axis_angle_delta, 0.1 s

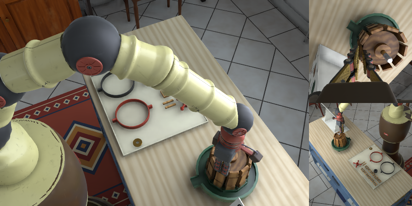R 541 -403 191, -1 0 -100, 96 27 -1, 8. Base. Camera 127 -645 1163, 34 48 -81, 78 -62 -5

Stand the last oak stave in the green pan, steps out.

position: 0.0 0.0 -1.0; gripper: 2.2
base: 0.0 0.0 0.0
